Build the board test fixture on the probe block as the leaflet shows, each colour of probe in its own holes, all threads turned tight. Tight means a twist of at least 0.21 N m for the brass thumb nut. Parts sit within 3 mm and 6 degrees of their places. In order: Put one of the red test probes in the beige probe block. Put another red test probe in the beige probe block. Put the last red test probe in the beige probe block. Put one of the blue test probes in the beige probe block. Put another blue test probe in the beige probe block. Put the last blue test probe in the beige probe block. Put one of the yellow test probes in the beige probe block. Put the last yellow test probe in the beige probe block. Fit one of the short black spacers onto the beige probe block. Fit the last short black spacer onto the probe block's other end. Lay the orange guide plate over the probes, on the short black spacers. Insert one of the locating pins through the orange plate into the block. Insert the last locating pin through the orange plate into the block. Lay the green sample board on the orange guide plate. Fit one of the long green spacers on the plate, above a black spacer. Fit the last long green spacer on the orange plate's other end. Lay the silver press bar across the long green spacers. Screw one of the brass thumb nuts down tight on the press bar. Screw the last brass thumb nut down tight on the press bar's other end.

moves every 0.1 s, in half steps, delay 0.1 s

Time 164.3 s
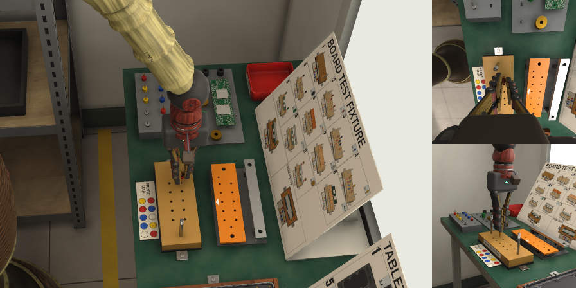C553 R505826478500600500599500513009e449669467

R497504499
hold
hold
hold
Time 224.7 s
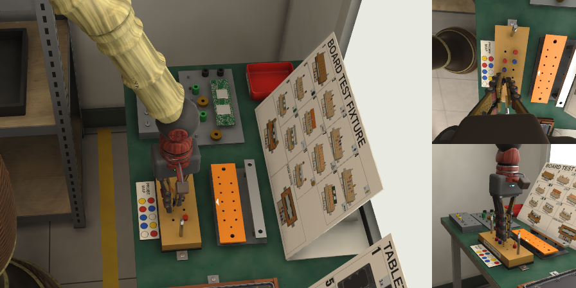C553 R500825460500600500597500523009e446667456

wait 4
R497498499
R497500499
R497502499
R498504501
R496504502
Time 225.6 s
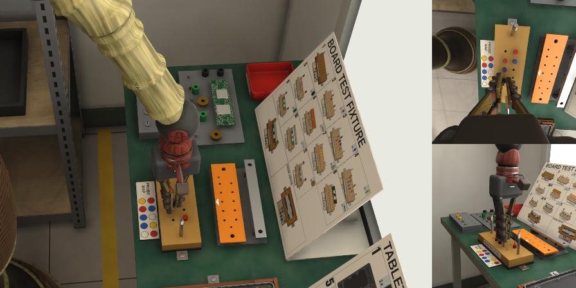C553 R500827459500600500597500523009e447668456

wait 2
R498496501
hold
R498498501
R498506501
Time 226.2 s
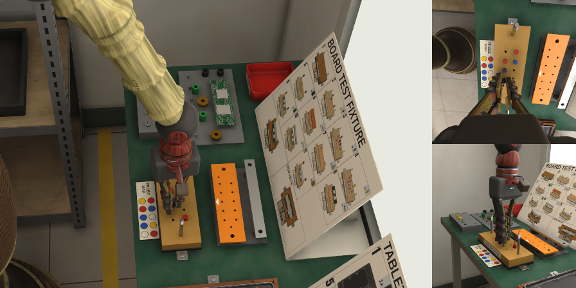C553 R500827460500600500597500523009e447668456

R497514499
R497516499
R498512501
R498506501
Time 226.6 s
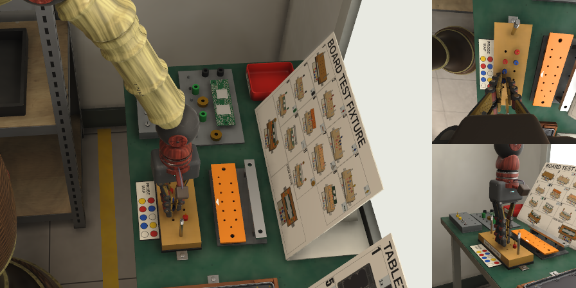C553 R500831460500600500597500523009e449671456

hold
hold
R497496499500500500510
R497496499500500500505
R498496501
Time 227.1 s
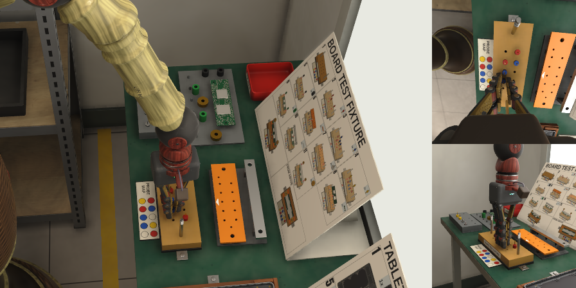C553 R500831459500600500597500523009e449671456

hold
hold
hold
hold
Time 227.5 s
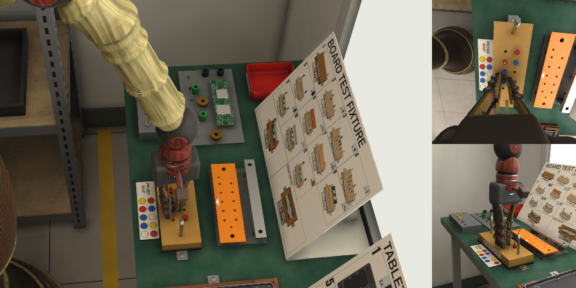C553 R500831460500600500597500523014e449671456

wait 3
R497484499
R498468501
R497442503
R493422510500502500508
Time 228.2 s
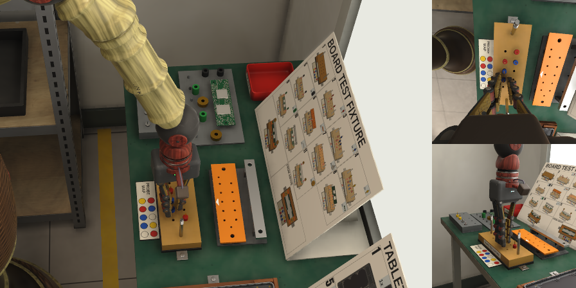C553 R500827460500600500597500523014e446666456

R490418533
R484428559500502500500
R481448581500504500500
R477468593501504502500
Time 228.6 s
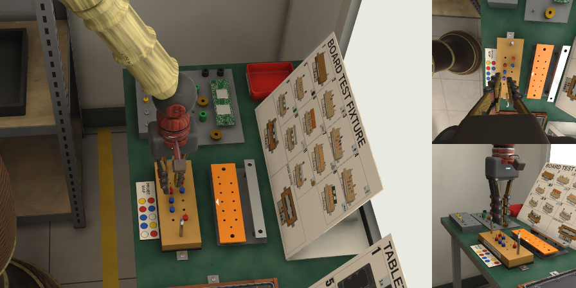C553 R498811469501600500598499521015e436656462

R473486599501504502500
R474496601
R473502599501504502500
R473508599
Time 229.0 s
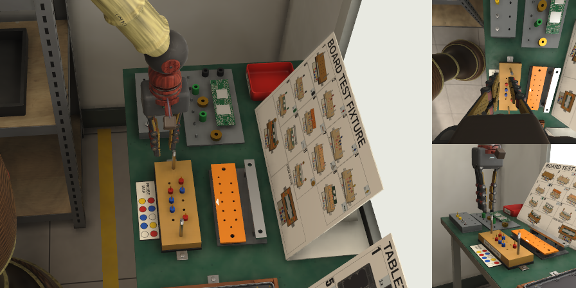C553 R493808490500600499598500518022e433656473

R473514599502504499500
R473518599502504499500
R475522598
R476526596503504501500
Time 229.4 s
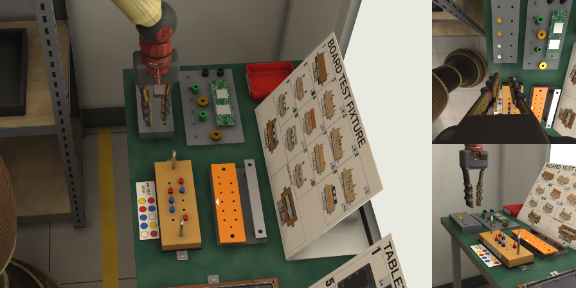C553 R487812512500600499599500515022e432659485

R475532592
R477534587502504499500
R481534572
R486532552
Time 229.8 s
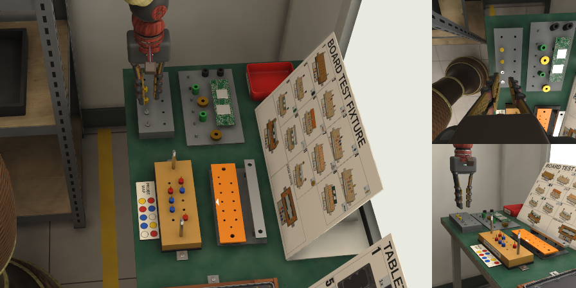C553 R482819532500600499599500513022e432666497

R492528527
R497520508503502501500
R500508500
hold
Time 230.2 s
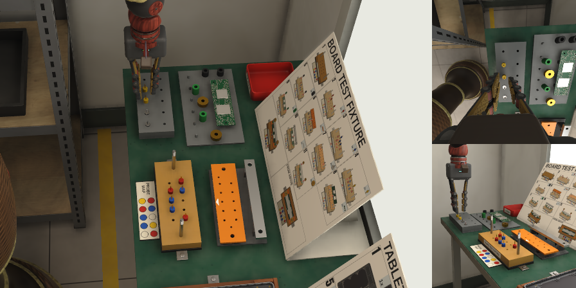C553 R481825538500600500599500512022e434670501

hold
hold
hold
R500498496
hold
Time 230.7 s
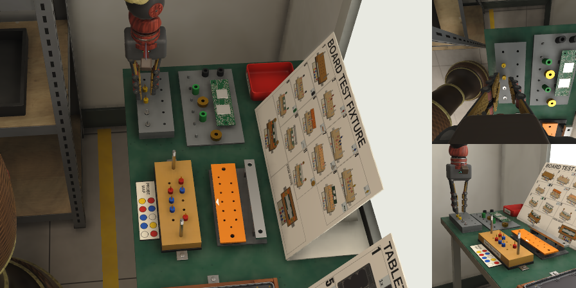C553 R481825538500600500599500512022e434670501

hold
hold
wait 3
R501506497
R501514497
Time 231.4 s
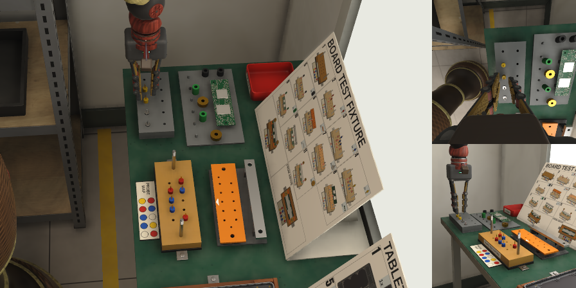C553 R481826538500600500599500512022e434670501

R500522496
R501524497
R499520498
R499512498
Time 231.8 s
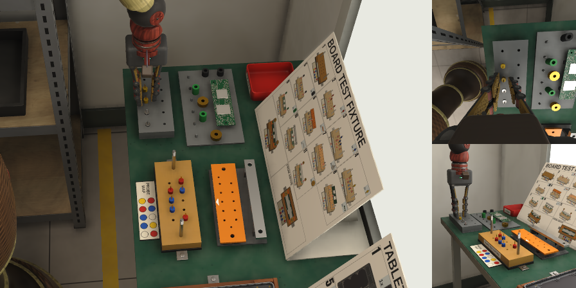C553 R481831538500600500599500512022e436674502

hold
hold
R499496498500500500478
hold
hold
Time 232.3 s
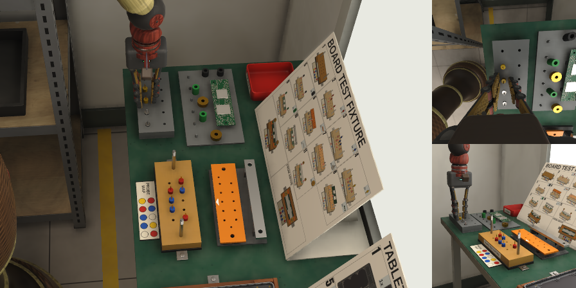C553 R481832538500600500599500512022e437675503

hold
hold
hold
hold
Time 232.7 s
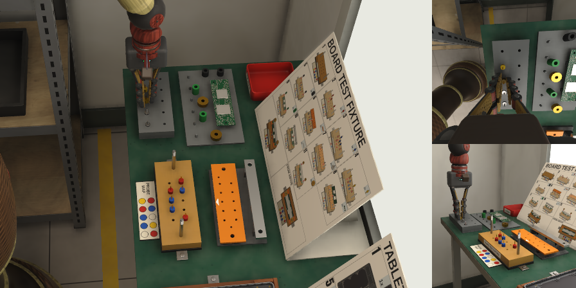C553 R481832538500600500599500512009e437675503

hold
hold
hold
R499484498
R499468498
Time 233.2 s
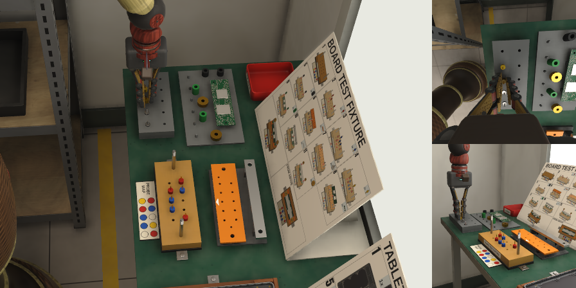C553 R481831538500600500599500512009e436674502

R499448498
R499432494
R505416482
R511408465500502500500
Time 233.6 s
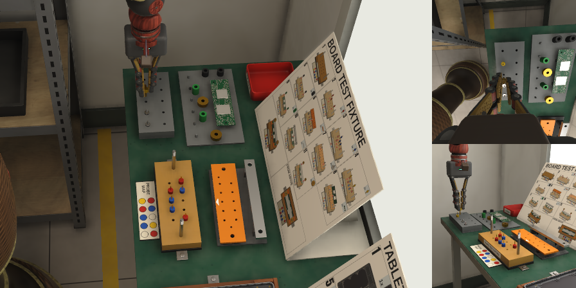C553 R482817536500600500599500512009e431664497

R516416443
R524428426499504503500
R528444414
R529454407498504501500
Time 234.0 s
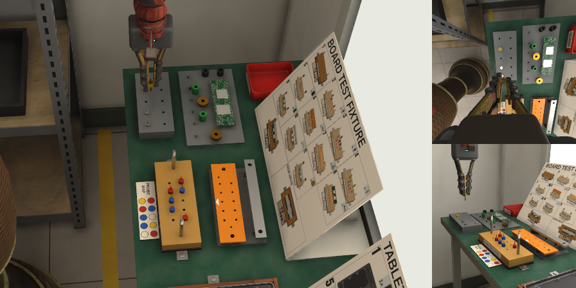C553 R486802522500600501600500509009e427654485

R530464404
R530472399
R532480399498502501500
R532486399498504501500
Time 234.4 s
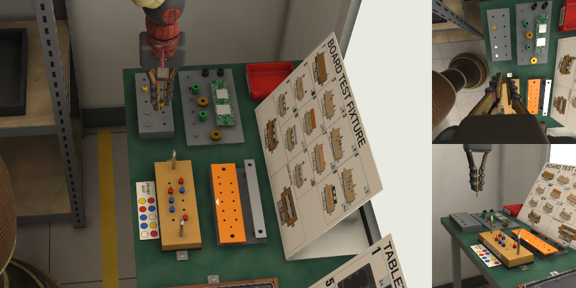C553 R494795501500600501600500508009e427650474

R531496397497504499500
R529504398
R528514400499504498500
R529524402
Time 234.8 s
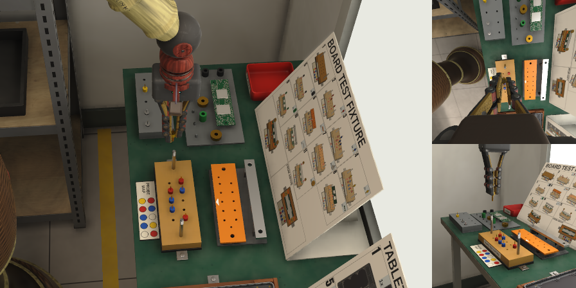C553 R501796479500600501600500505009e430651464

R527540407497502499500
R524556420497502499500
R516574443497504499500
R507586466
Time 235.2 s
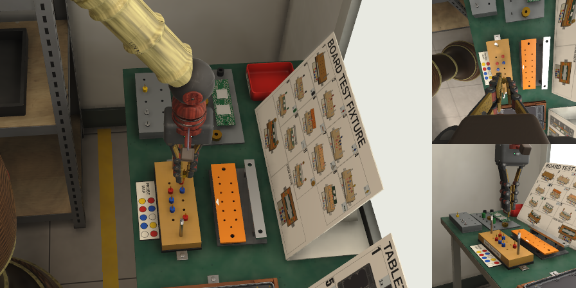C553 R507808462499600501600501503009e440659457

R500582485
R497566497
R497544499
R496524500
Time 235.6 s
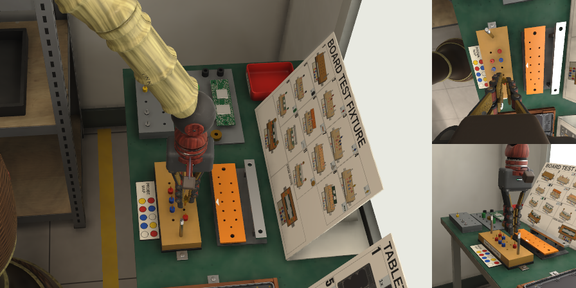C553 R507824460500600500600500502009e448668456

R497508499
hold
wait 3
R496498502
R495496502
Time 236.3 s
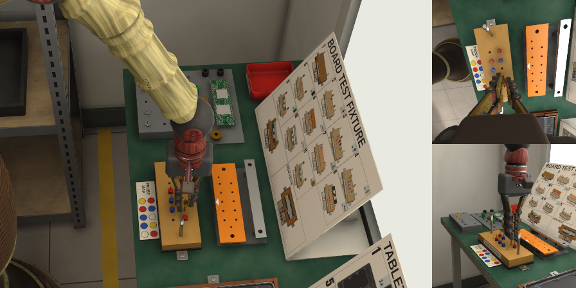C553 R507825460500600500600500502009e449669456

hold
hold
hold
hold
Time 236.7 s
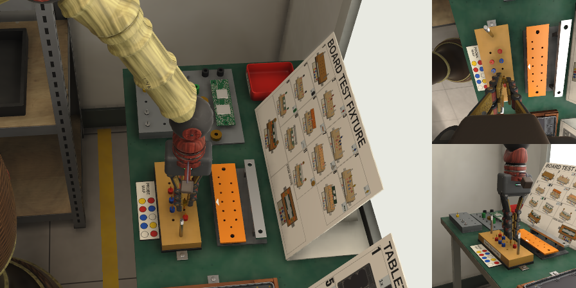C553 R507825460500600500600500502009e448669457

hold
R498496501
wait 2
R498498501
R498500501
R498502501
R498504501
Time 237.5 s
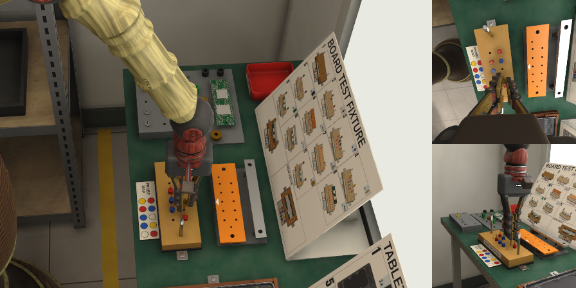C553 R507826460500600500600500502009e449669457

R498504501
R498502501
R498500501
hold
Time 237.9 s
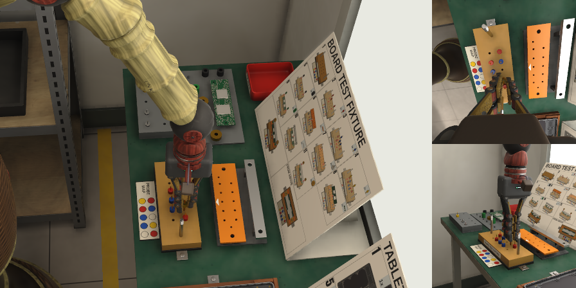C553 R507827460500600500600500502009e450670457

hold
hold
R497506499
R497514499
R498516501
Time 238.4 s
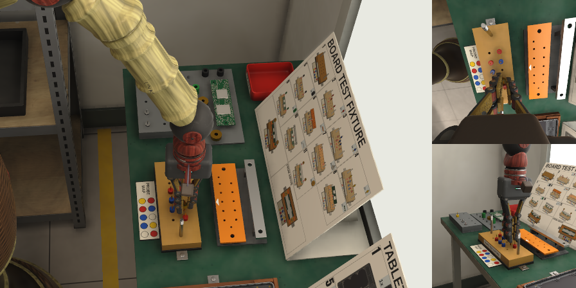C553 R507829460500600500600500502009e451672457

R498512501
R498506501
hold
hold
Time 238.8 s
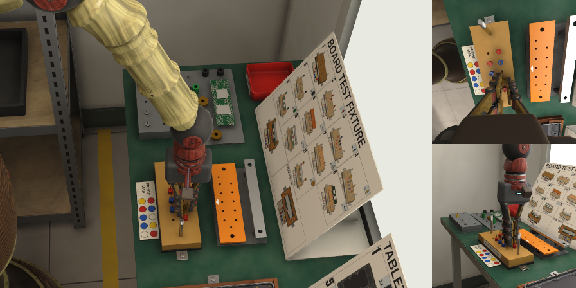C553 R507831460500600500600500502009e452673457

R498498501500500500510
R498498501500500500505
Re509498500
hold
hold
